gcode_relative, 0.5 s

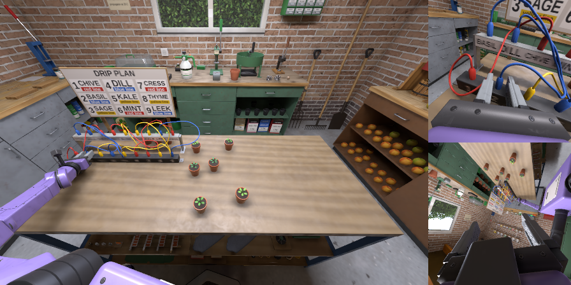R 310 -367 561, 37 78 -51, -89 14 -44, 94. L 457 804 58, 84 47 -26, 48 -87 0, 30. Base. Head 15 42. Camera 130 21 608, 72 19 -67, 26 -97 0

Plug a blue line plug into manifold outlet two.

T2 G91 G1 X-44.6 Y-24.8 Z20.9 A-0.1 B0.3 C-1.3 S29.6
